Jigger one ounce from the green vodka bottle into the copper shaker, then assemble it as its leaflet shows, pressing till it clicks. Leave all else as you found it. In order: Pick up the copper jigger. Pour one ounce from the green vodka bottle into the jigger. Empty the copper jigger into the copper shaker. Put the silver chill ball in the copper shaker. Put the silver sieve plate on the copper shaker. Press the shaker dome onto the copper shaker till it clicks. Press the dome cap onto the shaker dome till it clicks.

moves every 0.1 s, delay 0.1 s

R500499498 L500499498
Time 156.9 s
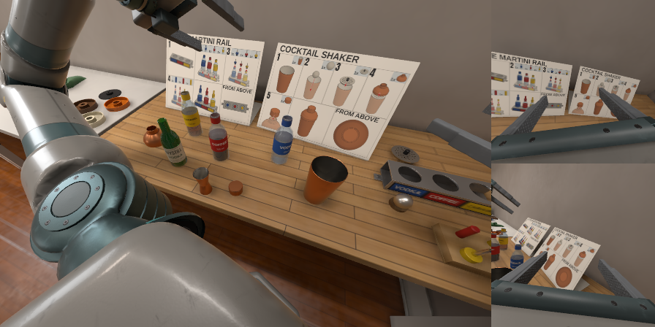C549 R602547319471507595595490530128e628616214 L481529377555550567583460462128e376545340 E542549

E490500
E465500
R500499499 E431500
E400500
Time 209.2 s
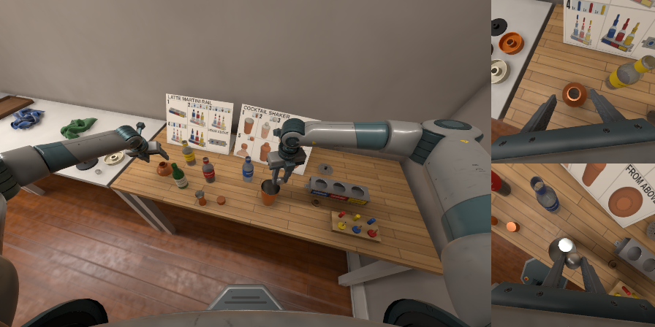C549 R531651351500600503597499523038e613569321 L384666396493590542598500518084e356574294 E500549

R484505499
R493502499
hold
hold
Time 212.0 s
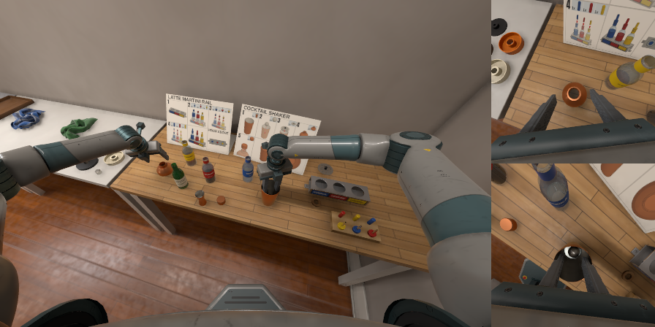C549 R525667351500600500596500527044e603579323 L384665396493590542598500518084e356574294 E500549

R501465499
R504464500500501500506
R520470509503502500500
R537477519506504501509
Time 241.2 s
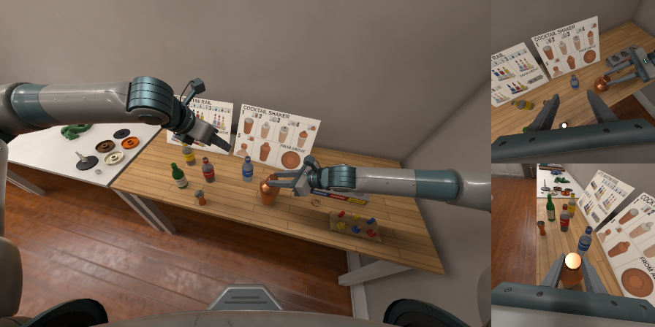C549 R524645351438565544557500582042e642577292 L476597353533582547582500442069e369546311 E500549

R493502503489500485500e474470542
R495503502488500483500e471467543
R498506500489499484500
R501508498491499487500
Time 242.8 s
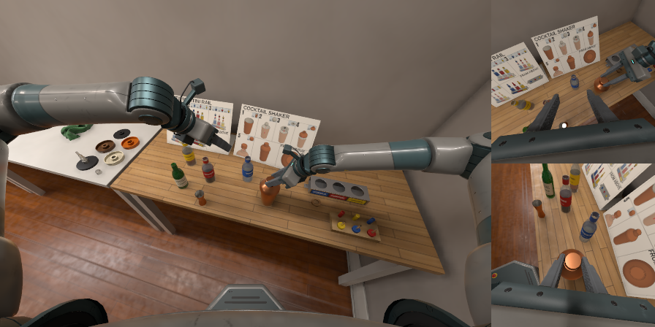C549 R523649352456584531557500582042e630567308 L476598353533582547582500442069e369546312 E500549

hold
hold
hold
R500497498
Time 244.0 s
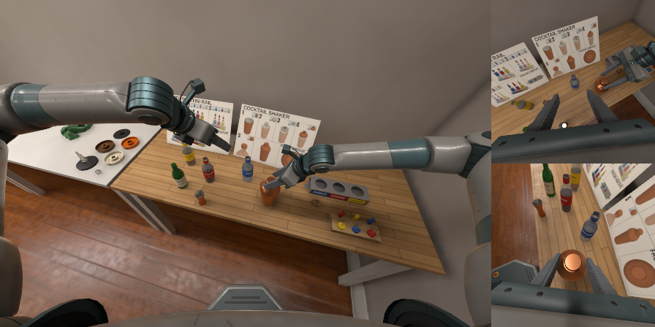C549 R523650351456585530557500582064e630567308 L476597352533582547582500442069e369546311 E500549

R503487497e503490499
R507473496e508480496
R513459496501500501503e514471490
R520451496501500501504
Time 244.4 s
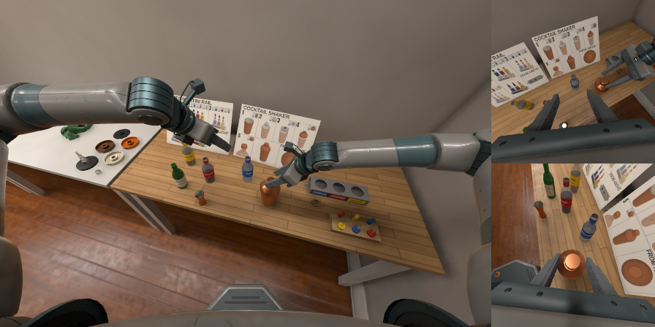C549 R524645351456585530557500582064e631564307 L476598352533582547582500442069e369546311 E500549

R525446497501500502500
R527446498501500502500
R526450499502500502500
R522456499502500502500e518475476
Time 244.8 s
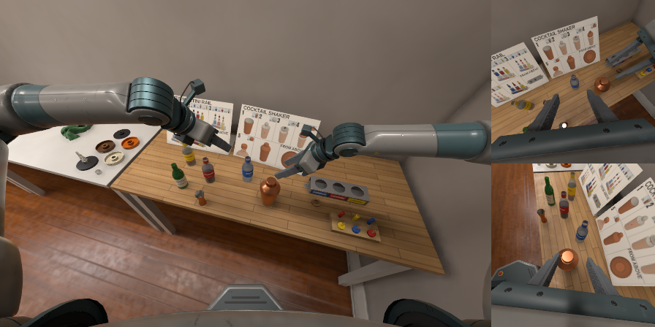C549 R533627350454583532557500582068e639553300 L476598352533582547581500442069e369546311 E500549

R517465500e514482481
R512474500500500501503e509487487
R507485499
hold
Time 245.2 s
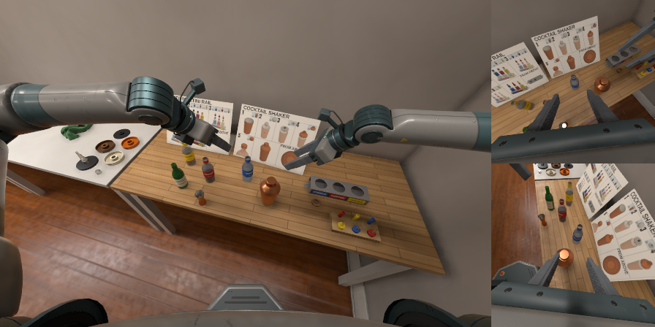C549 R539615351453582533557500582071e645546292 L476597353533582547582500442069e369546312 E500549

hold
hold
hold
hold
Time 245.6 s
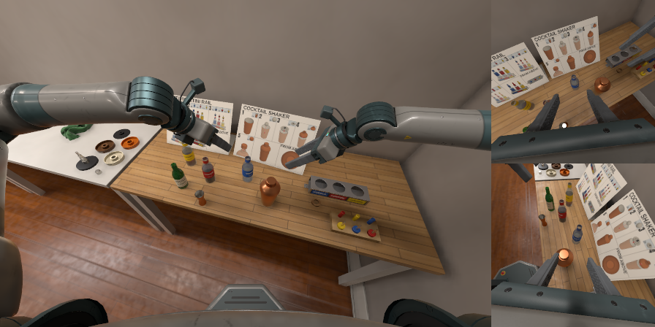C549 R539614351453582532557500582071e646546291 L476597352533582547582500442069e369546311 E500549

hold
hold
hold
hold
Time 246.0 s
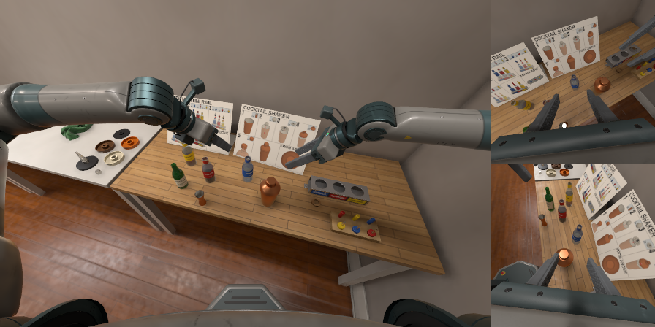C549 R539614351453582532557500582071e646546291 L476597352533582547582500442069e369546311 E500549

hold
hold
hold
hold
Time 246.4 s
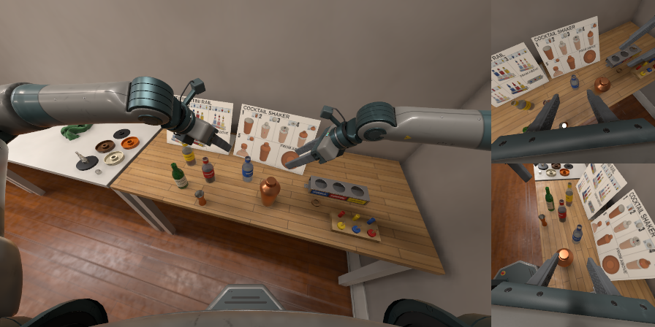C549 R539614351453582532557500582071e646546291 L476597352533582547582500442069e369546311 E500549

hold
hold
hold
hold
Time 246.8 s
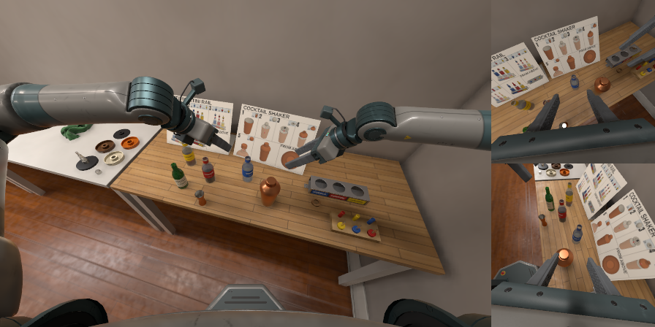C549 R539614351453582532557500582071e646546291 L476597352533582547582500442069e369546311 E500549

done
